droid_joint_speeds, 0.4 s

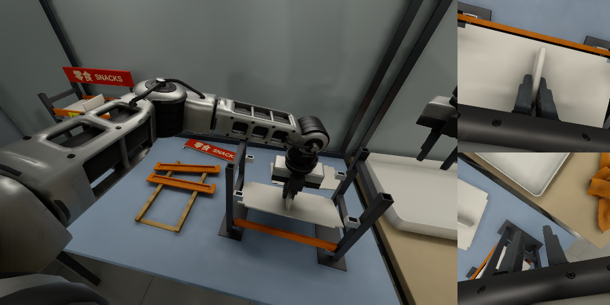R joints 98 30 -89 62 -92 100 61, 571 -246 284, 1 -11 -99, -50 -86 9, 28. L joints 87 13 -101 81 -95 77 77, 482 16 129, 7 1 -100, 15 -99 0, 8. Torso joints 443. Base. Head 24 39. Camera 118 35 546, 70 32 -63, 41 -91 0

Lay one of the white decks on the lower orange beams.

[0.00, 0.00, 0.00, 0.00, 0.00, 0.00, 0.00, 0.74, 0.05, 0.00, -0.30, 0.54, -0.84, -0.15, 0.81, 1.00, 0.000, 0.000, 0.000, 0.000, 0.00, 0.00]
